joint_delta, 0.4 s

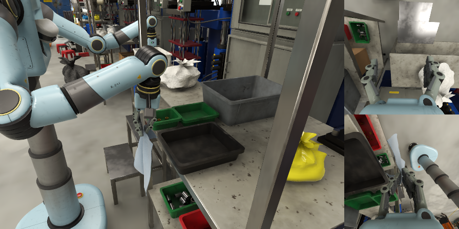R joints 9 55 104 69 -108 -63, 372 -443 133, -8 18 -98, -97 19 12, 3. L joints 53 0 62 0 -115 0, 615 241 166, 0 0 -100, 0 100 0, 104. Torso joints 551. Camera 226 -1023 497, 34 82 -46, 93 -38 1

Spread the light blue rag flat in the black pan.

R483475559375526407497 L500500500500500500500
